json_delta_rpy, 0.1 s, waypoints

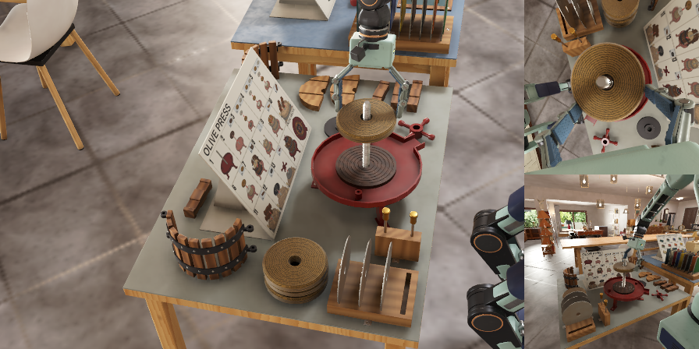R 483 14 235, 0 28 -96, 100 -1 0, 129. Base. Camera 307 1280 1274, 25 -68 -69, -96 -26 -9

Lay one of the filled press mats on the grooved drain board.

{"arm": {"position": {"x": -0.1, "y": -0.5, "z": -75.2}, "rotation": {"roll": 0.0, "pitch": -0.3, "yaw": -0.2}, "grip": 0.88}, "base": {"forward": -0.6, "left": 0.1, "turn_left": 0.0}}
